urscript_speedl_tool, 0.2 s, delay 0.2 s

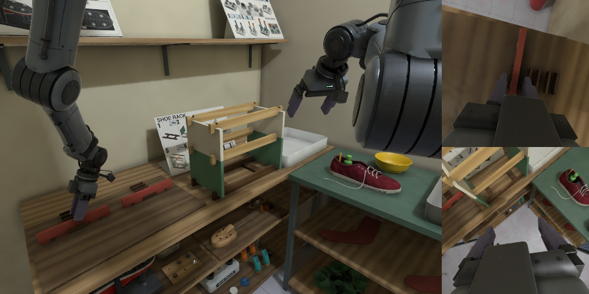R 240 159 667, -11 83 55, 98 0 20, 94. L -503 502 683, -32 90 -31, -69 0 72, 36. Base. Camera 565, -1 37 93, 100 3 0

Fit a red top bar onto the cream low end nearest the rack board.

speedl(in_tool([0.000, 0.000, 0.000, 0.00, 0.00, 0.00]), a=5) # right
rq_move(0) # right
speedl(in_tool([0.003, 0.001, 0.007, 0.00, 0.00, 0.00]), a=5) # left
rq_move(158) # left
set_base([0.000, 0.000, 0.00])
